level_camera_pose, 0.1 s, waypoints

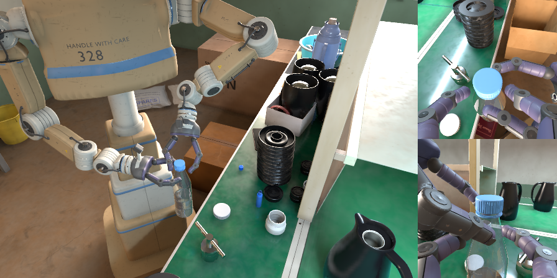R -105 652 630, 98 5 -19, -19 0 -98, 33, tips 0 -24 145, 0 26 146. L -98 632 635, -12 67 -73, -99 0 17, 46, tips 0 31 146, 0 -31 146. Camera 861, -1 63 77, 100 2 0
R474663407598505481481500402033t500500500i500500500 L476658409488567427401500517046t500500500i500500500

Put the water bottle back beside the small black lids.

R474663407598505481481500402018t500522491i500467487 L475658409487567427401500517047
